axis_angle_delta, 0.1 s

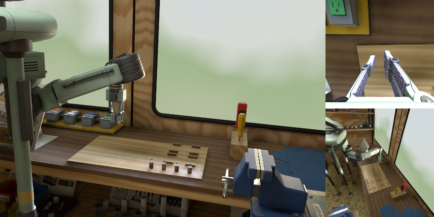R 704 8 107, 1 1 -100, 31 -95 0, 23. Base. Camera -422 -911 529, 84 49 -24, 52 -86 4

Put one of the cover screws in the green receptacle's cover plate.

position: -1.6 -5.3 0.0; rotation: -0.43 0.90 0.00 0.4
base: 0.0 0.0 0.0
